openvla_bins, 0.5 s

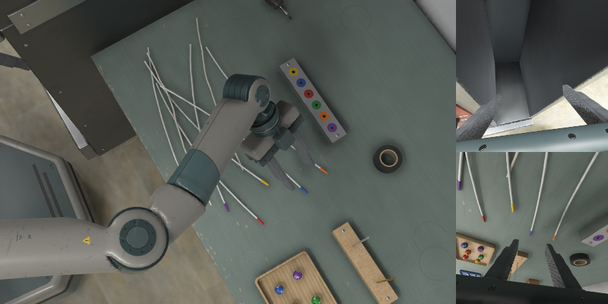R 151 45 1262, 45 59 67, 65 -73 20, 56. L -522 -264 1479, 68 15 72, 41 74 -53, 128. Camera 2096, 0 -27 -96

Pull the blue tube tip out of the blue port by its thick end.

117 110 100 138 115 131 120 128 128 128 128 128 128 255
